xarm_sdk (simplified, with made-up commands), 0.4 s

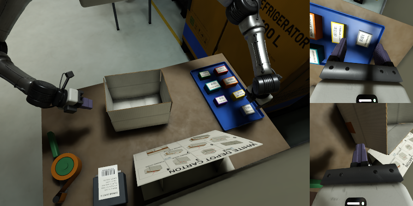R 412 -235 183, 4 67 -74, 22 72 66, 0. L 590 500 112, -6 34 -94, 100 9 -3, 72. Base. Camera 820 -102 808, -46 18 -87, 33 94 2
right.set_servo_cartesian([411.6, -234.5, 182.9, 138.4, -6.7, 169.0])
right.set_gripper_position(0)
left.set_servo_cartesian([589.8, 500.5, 111.9, -178.2, -20.1, 94.6])
left.set_gripper_position(649)
base.move(0.0, 0.0, 0.0)

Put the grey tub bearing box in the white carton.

right.set_servo_cartesian([414.5, -237.2, 185.9, 138.0, -0.1, 172.0])
left.set_servo_cartesian([591.8, 508.8, 89.3, -180.0, -20.1, 87.7])
base.move(0.0, -0.1, 0.0)
